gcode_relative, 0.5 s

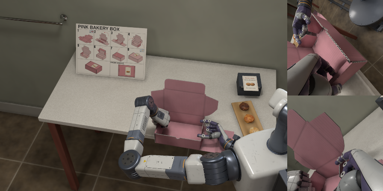R 460 120 72, 45 89 -4, 89 -45 5, 51, tips 22 2 125, 16 93 126, 6 43 72, -10 40 65, -22 40 58. L 558 308 46, 42 5 -91, 44 86 25, 3, tips 16 -36 123, 15 -64 124, 7 -45 64, -10 -42 58, -22 -41 52. Camera -640 586 1540, 69 -12 -72, -22 -97 -5

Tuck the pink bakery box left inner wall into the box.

T1 G91 G1 X0.0 Y0.0 Z0.0 A0.0 B0.0 C0.0 S53.0
T2 G91 G1 X-0.1 Y-0.2 Z1.1 A0.0 B0.0 C0.0 S0.0
T2 M100 (thumb) 0.9 -5.9 -4.6
T2 M100 (index) 0.9 3.0 -2.5
T2 M100 (middle) 0.1 -0.5 -2.1
T2 M100 (ring) 0.0 -1.0 -0.6
T2 M100 (little) 0.7 0.0 -0.9
